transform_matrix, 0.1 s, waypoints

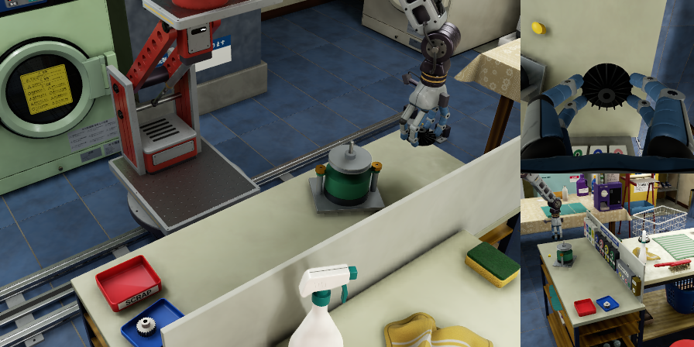R 787 280 97, 0 0 -100, 1 100 0, 64, tips 19 -41 146, 18 39 146, -18 39 146, -18 -41 146. Base. Camera 1536 -772 911, -64 46 -61, 58 81 0
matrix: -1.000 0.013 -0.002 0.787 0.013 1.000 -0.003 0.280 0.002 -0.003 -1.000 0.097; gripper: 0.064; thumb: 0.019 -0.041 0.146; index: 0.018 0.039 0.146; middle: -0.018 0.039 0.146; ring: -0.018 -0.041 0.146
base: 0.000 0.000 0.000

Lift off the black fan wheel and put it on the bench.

matrix: -1.000 0.009 0.004 0.786 0.009 1.000 0.003 0.309 -0.004 0.003 -1.000 0.045; gripper: 0.049; thumb: 0.018 -0.026 0.144; index: 0.018 0.012 0.140; middle: -0.018 0.011 0.140; ring: -0.018 -0.011 0.140
